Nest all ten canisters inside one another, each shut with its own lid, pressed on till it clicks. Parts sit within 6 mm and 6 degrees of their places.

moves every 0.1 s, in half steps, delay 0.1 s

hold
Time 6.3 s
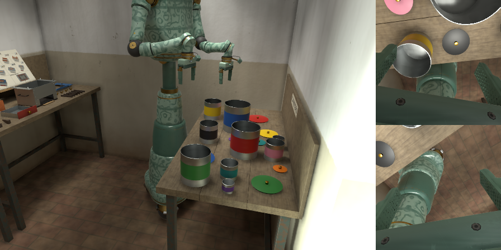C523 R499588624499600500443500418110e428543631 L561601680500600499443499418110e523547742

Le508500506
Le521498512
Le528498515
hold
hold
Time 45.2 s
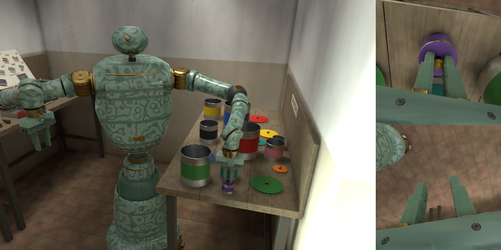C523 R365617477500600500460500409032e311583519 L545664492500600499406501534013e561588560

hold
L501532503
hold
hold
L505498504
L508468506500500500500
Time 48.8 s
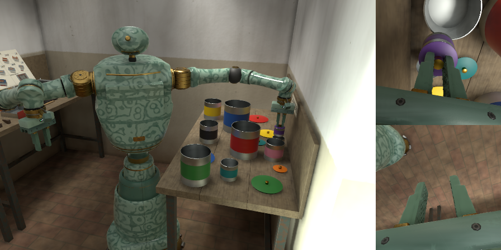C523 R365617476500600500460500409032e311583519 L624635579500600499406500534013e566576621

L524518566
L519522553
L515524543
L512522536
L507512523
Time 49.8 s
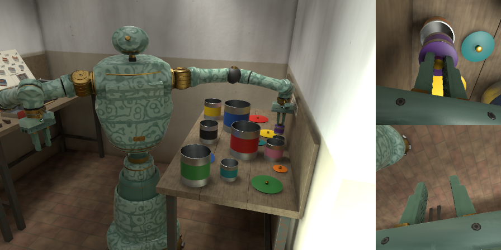C523 R365617476500600500460500409032e311583519 L631642596500600499406501534013e565577625

L502524490503500499500
L502530490503500499500
L500528496
L500526500
L500524500
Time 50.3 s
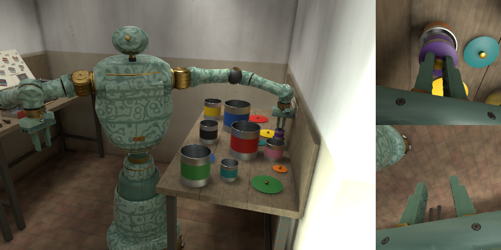C523 R365617476500600500460500409032e311583519 L631649594500600501406500534013e566577622

L500524500
L500526500
L499528502
L500530500
L500532500
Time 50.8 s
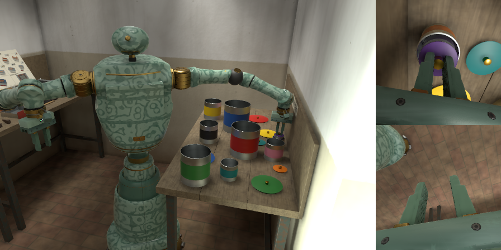C523 R365617476500600500460500409032e311583519 L631657594500600501406500534013e567578618

L500532500
L500528500
L499520502
L500510500
L500502500
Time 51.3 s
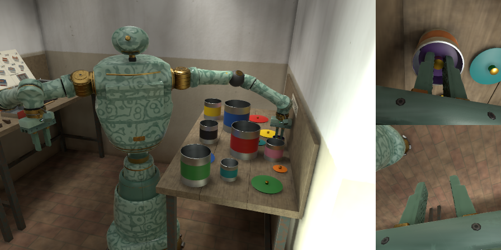C523 R365617476500600500460500409032e311583519 L631663594500600501406500534013e568579615

hold
hold
L500498500
L500496500500500500510
L499496502500500500506
hold
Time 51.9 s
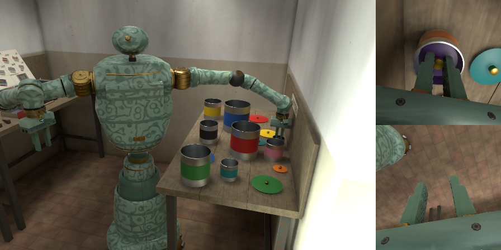C523 R365617476500600500460500409032e311583519 L631663594500600501406500534021e568579615

hold
L500496500
L501478498
L498456495497500501514
L493434481
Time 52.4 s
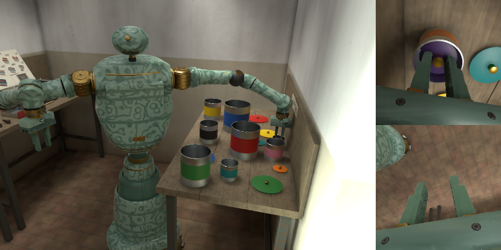C523 R365617476500600500460500409032e311583519 L631661594500600501406500534019e567579616

L490424464
L485432438
L478450415
L474470400
L473488397
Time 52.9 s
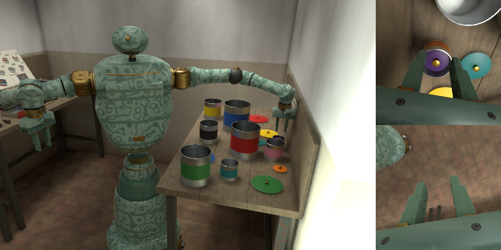C523 R365617476500600500460500409032e311583519 L627644579500600499406500534033e567577617

L474496395
L474500395
L474500395
L472502399
L475514411e507500433
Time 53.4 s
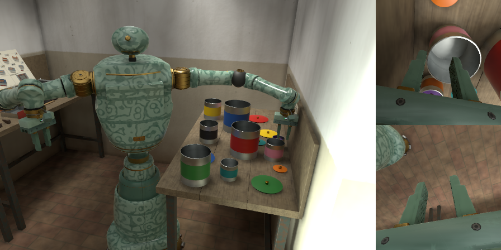C523 R365617476500600500460500409032e311583519 L621643554500600500406500534033e570577604

L481532427
L490556447
L492580465
L494576480
L497558488
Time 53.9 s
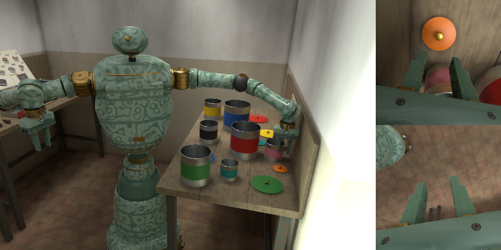C523 R365617476500600500460500409032e311584519 L616655536500600500406500534033e570580588

L498530495
hold
hold
hold
L502514501
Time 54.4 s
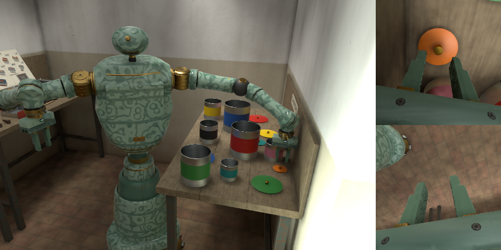C523 R365617476500600500460500409032e311584519 L616663534500600500406500534033e569584585

L501532503
L501542503
L500540500
L502530501
L500522500
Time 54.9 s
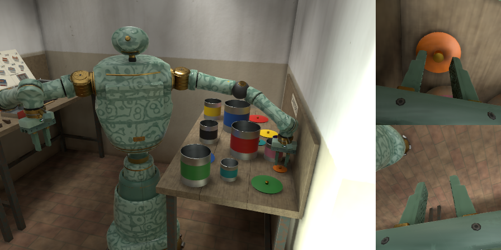C523 R365617476500600500460500409032e311584519 L616670534500600500406500534033e568587582

L501512503
L499504502502500501500
hold
L500498500500500500467
hold
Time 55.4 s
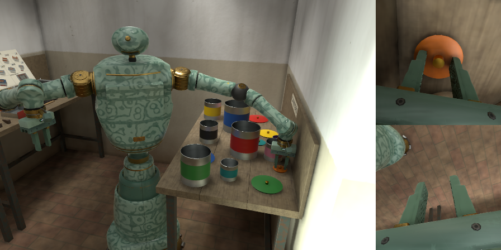C523 R365617476500600500460500409032e311584519 L616673535500600500406500534033e568589580

hold
hold
hold
hold
L499476502
L501448503
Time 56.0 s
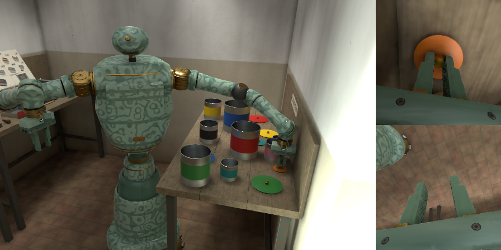C523 R365617476500600500460500409032e311584519 L616672534500600500406500534013e568588581

L501420507
L501404512501498503500
L501402516
L505410522499496502500
L509436542500492500500
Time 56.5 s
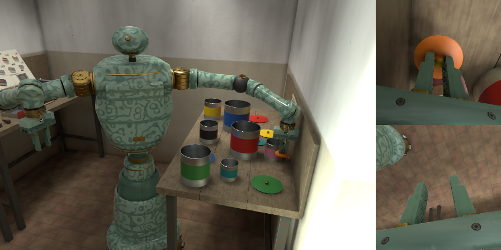C523 R365617476500600500460500409032e311584519 L617651537500600500406500533013e570581589

L514464564502488501500
L520484584500486500500
L525494598500484500500
L526500605500482500500
L524500604500482500500
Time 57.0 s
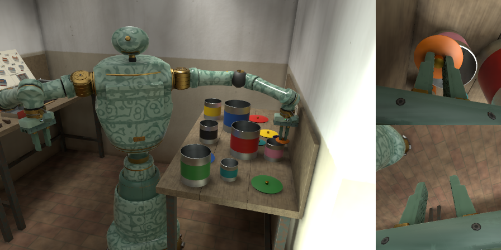C523 R365617476500600500460500409032e311584519 L623644560500600500402500520013e569577608

L524500604502482501500
L524502604502482501500
Re499500502 L525512598500482500500e488506539
L522524590500484500500
L516532565500488500500
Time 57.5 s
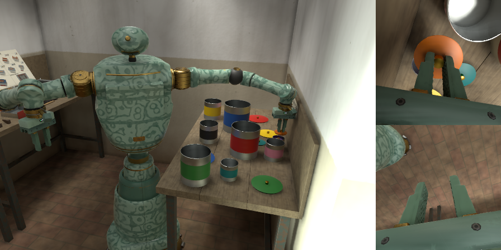C523 R365617476500600500460500409032e311584519 L629646584500600500400500505013e567577618

L511534543
L506520520501496498500
L501506507
L499500502500500500500
hold
